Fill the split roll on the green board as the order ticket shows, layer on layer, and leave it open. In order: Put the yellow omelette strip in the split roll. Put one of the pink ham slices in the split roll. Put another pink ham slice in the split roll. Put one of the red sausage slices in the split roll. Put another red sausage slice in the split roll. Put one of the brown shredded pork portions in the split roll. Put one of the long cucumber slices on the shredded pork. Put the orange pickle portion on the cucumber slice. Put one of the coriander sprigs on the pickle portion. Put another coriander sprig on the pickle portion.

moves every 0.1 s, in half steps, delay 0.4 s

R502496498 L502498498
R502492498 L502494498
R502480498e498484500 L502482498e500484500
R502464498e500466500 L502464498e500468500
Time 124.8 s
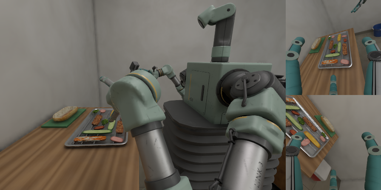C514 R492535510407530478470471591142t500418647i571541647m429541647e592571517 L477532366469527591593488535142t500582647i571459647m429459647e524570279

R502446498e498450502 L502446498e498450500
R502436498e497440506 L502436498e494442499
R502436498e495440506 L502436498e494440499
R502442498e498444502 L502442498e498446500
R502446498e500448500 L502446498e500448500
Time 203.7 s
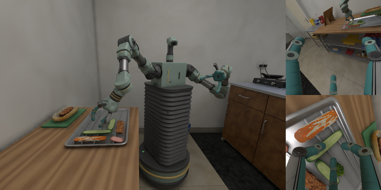C514 R441579417444583497453471583044t500470647i526515647m474515647e474477466 L620533486429527435430488571142t500582647i571459647m429459647e681572564

R462548494t500498500
R466546494
R476536497
R490524501
hold
R502502504
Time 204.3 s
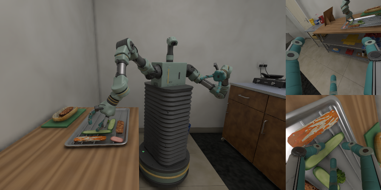C514 R437585416444583496452472583047t500468647i528516647m472516647e472481465 L620533486429527435430488571142t500582647i571459647m429459647e681572565

hold
Rt500504500i496498500m504498500
Rt500512500i489494500m511494500
Rt500505500i497498500m503498500
Rt500503499i496498498m505497498
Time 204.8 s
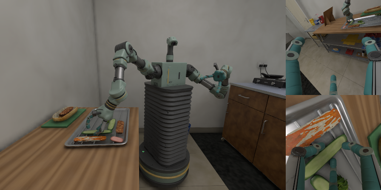C514 R435589415444583495452472583048t500468647i528516647m472516647e470486463 L620533486429527435430488571142t500582647i571459647m429459647e681572565

hold
R502488502t500506498i495497498m507494497
R502478502m505495499
R502462502
R500450502
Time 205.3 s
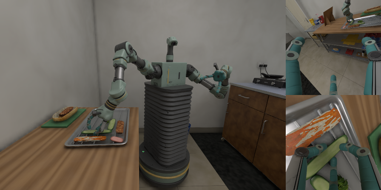C514 R435590415444583495452472583036t500473647i522512646m477514647e470486463 L620533486429527435430488571142t500582647i571459647m429459647e681572565

R500440502m505494498
R500440504
R500456504
hold
R502490502
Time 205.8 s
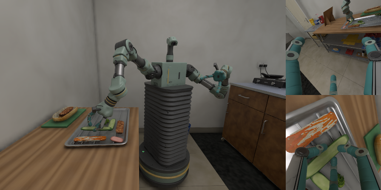C514 R435584415444583495452472583031t500475647i517510644m478515647e470483465 L620533486429527435430488571142t500582647i571459647m429459647e681572565

hold
hold
hold
Rm504493498
hold
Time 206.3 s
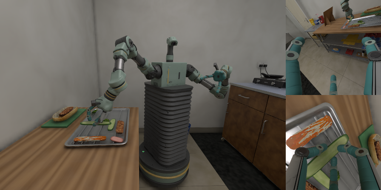C514 R435577415444583495452472583031t500475647i517510644m478514647e470478468 L620534486429527435430488571142t500582647i571459647m429459647e681572565

R502496504
hold
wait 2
R493476513500492500500
R483458524500484500500
R469446541500472500500
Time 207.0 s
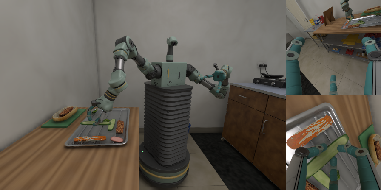C514 R435577415444583495452472583031t500474647i517510644m478514647e470478468 L620533486429527435430488571142t500582647i571459647m429459647e681572564

R460450554500464500500
R453458561500458500500
R453464563500456500500
R451470565500456500500
R451474565502456500500
R447476565502456500500
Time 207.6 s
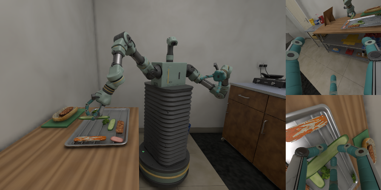C514 R430570421445583488441472576031t500474647i517510644m478514647e466470477 L620533486429527435431488571142t500582647i571459647m429459647e681572565

R445478562500456500500
R441482560500456500500
R439486560500456500500
R436490555502458500500e501486524
R434490549500460500500e526484483
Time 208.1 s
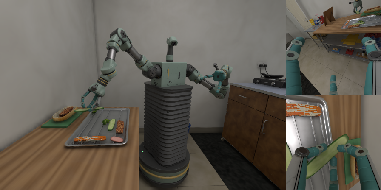C514 R420564434453583471419472551031t500474647i517510644m478514647e456462497 L620533486429527435431488571142t500582647i571459647m429459647e681572564

R431490547500458500500e528494461
R427492544500456500500e503512472
R422496548500454500500e475528491
R416500549500456498500e453542507
R412504549500456500500e440554516
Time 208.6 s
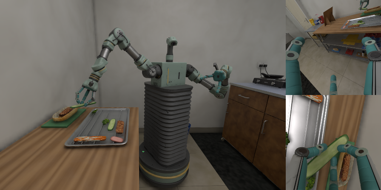C514 R407562446465583457407472523031t500474647i517510644m478514647e453458508 L620533487429527435430488571142t500582647i571459647m429459647e681572564

R410508547500454500500
R411516545500454500500
R411526545500454500500
R419542541500460500500
R430556537500464500500
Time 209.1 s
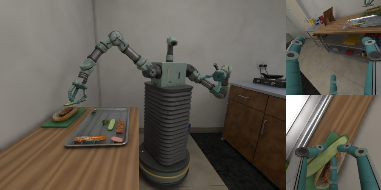C514 R389561455481583448404473491031t500474647i517510644m478514647e448464506 L620533486429527435431488571142t500582647i571459647m429459647e681572564

R451562525500474502500
R472556513500484502500
R489538505
hold
hold
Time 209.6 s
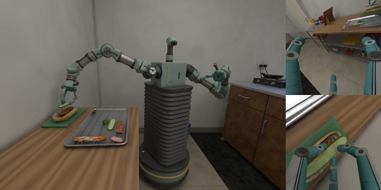C514 R371569464499583445412473461031t500474647i517510644m478514647e432486512 L620533486429527435431488571142t500582647i571459647m429459647e681572564

hold
hold
hold
hold
R503498506
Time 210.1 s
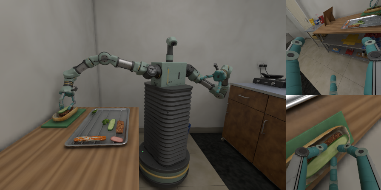C514 R368577466502583445415473455031t500474647i517510644m478514647e428496512 L620533486429527435430488571142t500582647i571459647m429459647e681572565

R507498511t500503499m503495498
Rt500501500m501498500
Rt500499500i501500500m499500500
Rt500498500i502501500m498501500
Rt500497499i504502500m497502499
Rt500496499i504503500m496502499
Rt500496500i507504501
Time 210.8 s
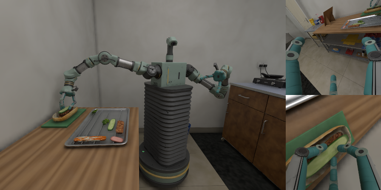C514 R369577467502584445415472455032t500474647i517510644m478514647e428495513 L620533486429527435430488571142t500582647i571459647m429459647e681572565

Ri506504502
R502494502i505503502m499500500
R508472499500502500500i503502501
R517448492500506500500t500501500i500500501m501499500
R541430476500516500500i501500500m501499500
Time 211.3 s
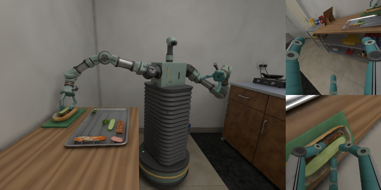C514 R369577467502584445415472455042t500469646i522512645m473516647e428495513 L620533486429527435430488571142t500582647i571459647m429459647e681572565

R565428457500524500500
R589440439500532500500
R604456431500536500500
R610474428498540500500
R612486428498540500500
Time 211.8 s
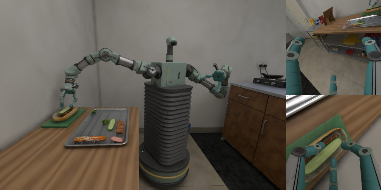C514 R371571465500584445413473458046t500469647i526515647m473516647e431487512 L620533486429527435430488571142t500582647i571459647m429459647e681572565

R610492428498542500500
R609496427500542498500e567456461
R607498427500544498500i499500500
R603500427500544500500
R594504430500546500500
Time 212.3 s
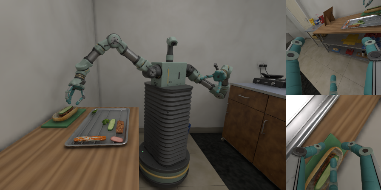C514 R392562450485583447406472483045t500469647i527515646m473516647e448466503 L620534486429527435430488571142t500582647i571459647m429459647e681572564

R588506431500546500500e518508468
R578508434500546500500e517518456
R571508435500544500500e518526448
R563510438498546500500e521530440
R555512442498546500500e532534431
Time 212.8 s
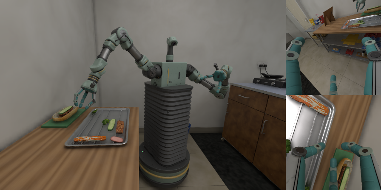C514 R414563433468583455405472515045t500469647i526515646m473516647e459459496 L620534486429527435430488571142t500582647i571459647m429459647e681572565

R548516445498546502500e540538424
R542518446500544502500e549542421
R538520446500544500500
R536522448500544500500
R534526449498544500500
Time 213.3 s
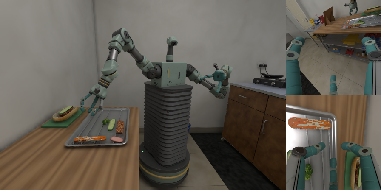C514 R428565418455583468416472546045t500469647i526515646m473516647e463464485 L620533486429527435430488571142t500582647i571459647m429459647e681572564

R531530453498540500500
R526536463498534500500
R521538472500526500500
R512526485
hold
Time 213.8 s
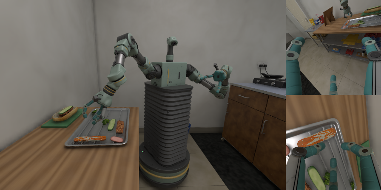C514 R436571406446583485436471572045t500469647i526515646m473516647e473475468 L620533486429527435430488571142t500582647i571459647m429459647e681572565

hold
hold
hold
R490510499
R478524496
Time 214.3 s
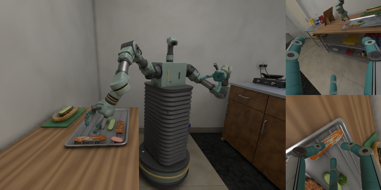C514 R440578400444583495450471582045t500469647i526515646m473516647e479485459 L620534486429527435430488571142t500582647i571459647m429459647e681572565

R470534495498502500500
R470534497
R474532497
R480528498
R488524501
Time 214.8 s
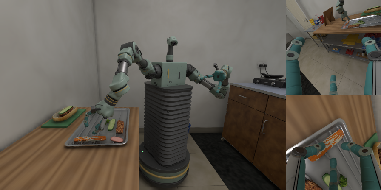C514 R439580400444583495450471582045t500469647i526515646m473516647e479487459 L620533486429527435430488571142t500582647i571459647m429459647e681572565

R494518501
hold
hold
R502498502
Rt500504500i497498500m504498500
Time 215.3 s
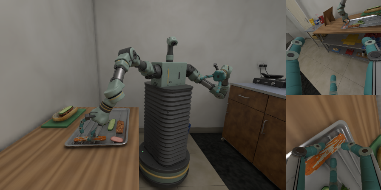C514 R433587399444583495451472583045t500469647i526515646m473516647e476494457 L620533486429527435430488571142t500582647i571459647m429459647e681572565

Rt500509500i493496500m507496500
Rt500504499i496498499m505497499
Ri497499499
R502494504m503496498
R502488504t500505498i497498499m505495498
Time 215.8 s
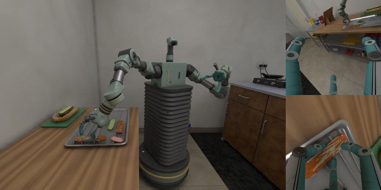C514 R433589399444583495451472582042t500471647i525514646m475515647e476496456 L620533486429527435430488571142t500582647i571459647m429459647e681572565

R502478504t500506499m504495499
R500462504
R500450504
R502440504
R502438504
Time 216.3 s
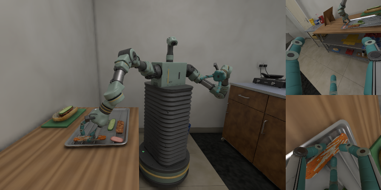C514 R433588399444583495451472583035t500472646i520512645m477514646e476495456 L620533486429527435430488571142t500582647i571459647m429459647e681572565

R502454502
R500474502
hold
hold
hold
